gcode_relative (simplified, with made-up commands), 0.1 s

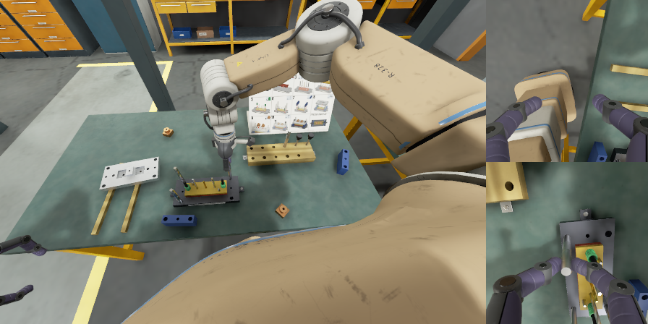R 399 -115 134, 0 0 -100, -89 46 0, 8, tips 0 -13 146, 0 11 146. L 289 418 171, 0 0 -100, 98 -18 0, 58, tips 0 38 145, 0 -37 146. Base. Head -24 56. Camera 81 -27 632, 51 -23 -83, -41 -91 0

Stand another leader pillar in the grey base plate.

T1 G91 G1 X0.1 Y-0.1 Z-1.9 A0.0 B0.0 C0.0 S0.0
T1 M100 (thumb) 0.0 3.9 -2.4
T1 M100 (index) 0.0 -4.6 -2.7
